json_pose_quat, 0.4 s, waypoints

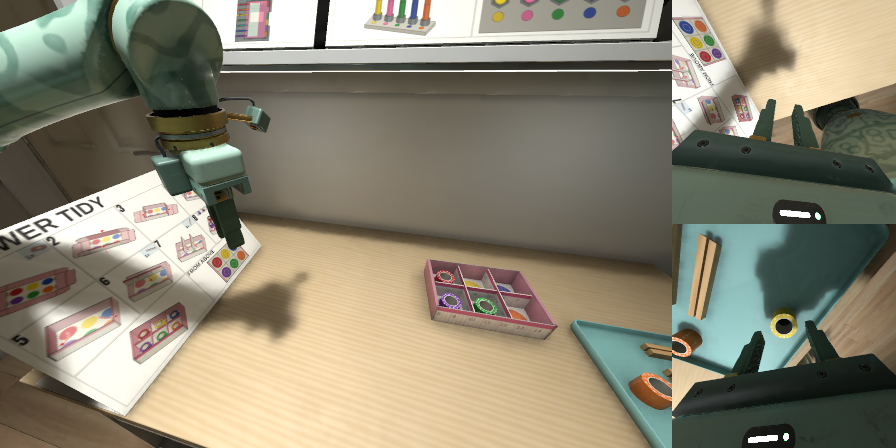R 340 -562 860, 1 0 -100, -74 -67 0, 58. L 439 213 1056, 1 -1 -100, -56 -83 0, 24. Base. Camera 225 18 1237, 82 17 -55, 21 -98 0
{"right": {"position": [0.340, -0.562, 0.860], "rotation": [0.001, -0.913, 0.408, -0.004], "gripper": 0.058}, "left": {"position": [0.439, 0.213, 1.056], "rotation": [0.001, 0.956, -0.294, 0.007], "gripper": 0.024}, "base": [0.000, 0.000, 0.000]}

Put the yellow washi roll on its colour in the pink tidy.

{"right": {"position": [0.341, -0.561, 0.838]}, "left": {"position": [0.440, 0.213, 1.056]}}
